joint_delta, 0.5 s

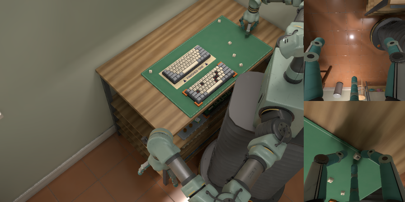R joints 86 107 -105 98 -116 84 -9, 217 -646 34, -1 0 -100, -91 42 1, 38, tips 0 -27 147, 23 13 146, -24 14 147. L joints 119 74 -104 107 -123 126 -101, 402 432 245, 0 0 -100, 0 -100 0, 142, tips 0 82 147, 71 -41 147, -71 -41 147. Torso joints 343. Base. Camera 257 825 1386, 21 -50 -84, -94 -34 -4

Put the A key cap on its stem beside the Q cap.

R501493475496509470514491t500505500i496498500m505497500 B500500500
